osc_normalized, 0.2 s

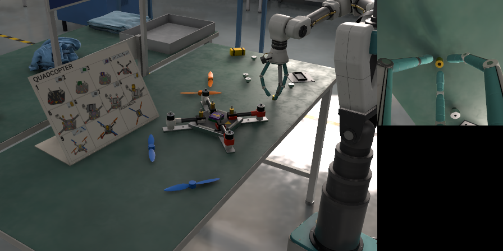R 428 -140 23, 0 0 -100, 78 -63 0, 30, tips 0 -22 199, 18 11 199, -19 11 200. Base. Camera -512 1300 817, 62 -62 -49, -71 -71 0

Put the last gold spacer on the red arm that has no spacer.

[0.000, -0.001, -0.025, 0.000, 0.000, 0.000, 0.65, 0.000, 0.000, 0.000, 0.000, 0.000, 0.000, 0.000, 0.000, 0.000, 0.000, 0.000, 0.000]
